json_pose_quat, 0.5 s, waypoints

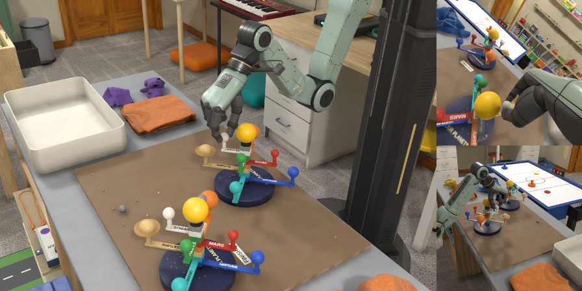R 518 264 938, -1 0 -100, 84 55 0, 7, tips 19 38 148, 21 76 149, 8 54 76, -14 51 67. Base. Camera 691 1274 1543, -13 -84 -53, -99 16 0
{"arm": {"position": [0.518, 0.264, 0.938], "rotation": [0.003, -0.476, -0.880, 0.001], "gripper": 0.007, "thumb": [0.019, 0.038, 0.148], "index": [0.021, 0.076, 0.149], "middle": [0.008, 0.054, 0.076], "ring": [-0.014, 0.051, 0.067]}, "base": [0.000, 0.000, 0.000]}

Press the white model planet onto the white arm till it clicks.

{"arm": {"position": [0.517, 0.264, 0.942], "rotation": [0.002, -0.476, -0.879, -0.001], "gripper": 0.009, "thumb": [0.019, 0.037, 0.148], "index": [0.021, 0.077, 0.149], "ring": [-0.013, 0.051, 0.068]}}
